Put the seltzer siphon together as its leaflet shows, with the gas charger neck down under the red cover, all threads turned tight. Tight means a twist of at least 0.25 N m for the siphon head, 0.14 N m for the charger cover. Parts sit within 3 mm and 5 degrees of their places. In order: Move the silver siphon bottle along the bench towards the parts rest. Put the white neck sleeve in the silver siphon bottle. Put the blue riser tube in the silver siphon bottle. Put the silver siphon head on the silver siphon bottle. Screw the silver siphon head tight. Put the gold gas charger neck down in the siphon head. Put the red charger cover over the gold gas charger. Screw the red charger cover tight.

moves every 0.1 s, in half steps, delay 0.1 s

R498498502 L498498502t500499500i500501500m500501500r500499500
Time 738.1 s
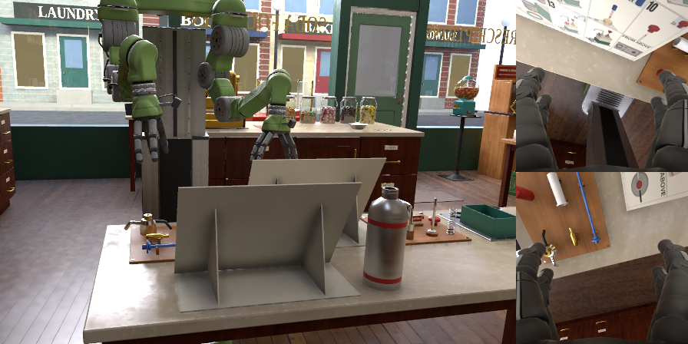C512 R433550544514599497503497400126t518426647i518574647m482574647r482426647e396510614 L514567623498599487418491443126t518574647i518426647m482426647r482574647e471531689

R484502489494496503500t500505500i500495500m500495500r500505500 L517500503500496492500t500495500i500505500m500505500r500495500
R459508467483490509500 L545500501502490481500i500505500m500505500r500495500
R432512446475484517500t500504500i500496500m500496500r500504500 L578496501504484469500t500496500i500505500m500505500r500495500
R413514431470478524500t500503500i500496500m500496500r500504500 L600488501502478457500t500497500i500504500m500504500r500496500
R402510423465474529500t500503500 L616476498498476449500t500497500i500503500m500503500r500497500
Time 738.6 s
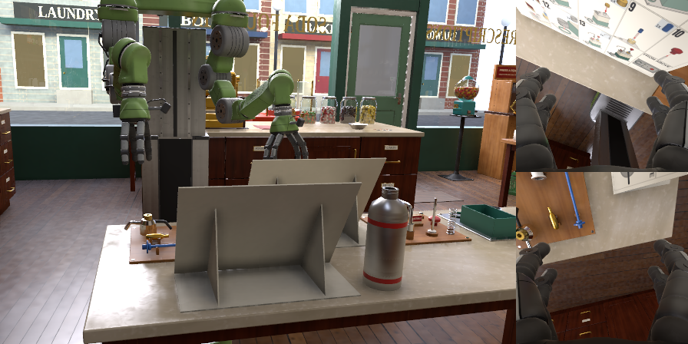C512 R422553535506599485513485402121t518432647i518568647m482568647r482432647e394512614 L527567623515598490423505436120t518568647i518433647m482433647r482568647e473532687

R393504419462472534500t500501500i500500499m500500499r500500499 L623464494496476446500t500501500
R389494420460470536500t500506502i500490502m500490502r500510502 L622452490493478442500t500494502i500511502m500511502r500489502
R387486420461470540500t500501500i500499500m500499500r500501500 L618440487489480441500t500498500i500500499m500500499r500499500
R387478424462470544500t500504500i500493501m500493501r500507501 L608428481485484442500t500495501i500506501m500506501r500494501
R386470426463468550500t500498499i500504499m500504499r500496499 L601416476482486440500t500502499i500495499m500495499r500505499
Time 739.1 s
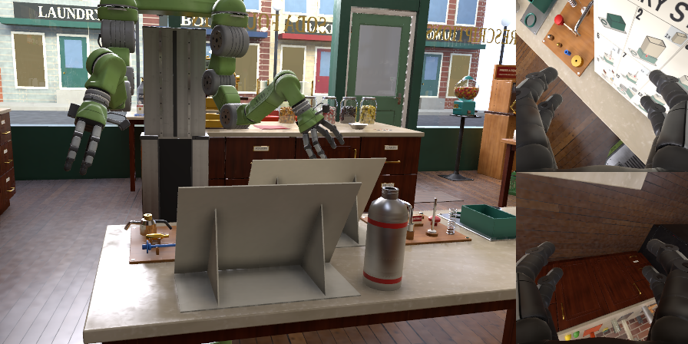C512 R393552511483586452547465419109t518436648i518562648m482562648r482438648e387518614 L561554620562578492448533421108t518563648i518439647m482439647r482561648e478537681

R387460430464468554500 L590408470478492441500
R390450436462466558500 L578402462474498442500
R393440441462464566500 L567394456472502442500
R394428449462464575500 L556388450473508444500
R405420461463464581500 L540386443471514446500
